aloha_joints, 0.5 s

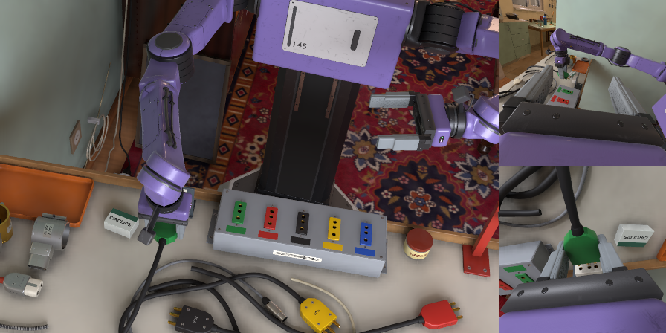R joints 89 18 98 36 -47 -131 -118, 646 -233 946, -17 -1 -99, 7 -100 0, 49. L joints 138 75 52 118 15 -43 112, 475 128 1197, 24 -97 -7, -97 -24 2, 94. Torso joints 707. Camera 1561 0 2244, -65 -6 -75, -20 97 10
[2.408, 1.309, 0.908, 2.062, 0.265, -0.756, 1.950, 1.00, 1.559, 0.313, 1.717, 0.636, -0.819, -2.279, -2.062, 0.52, 0.707]

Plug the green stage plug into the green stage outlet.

[2.397, 1.314, 0.923, 2.064, 0.254, -0.755, 1.958, 1.00, 1.509, 0.414, 1.910, 0.859, -0.934, -2.329, -1.826, 0.42, 0.707]
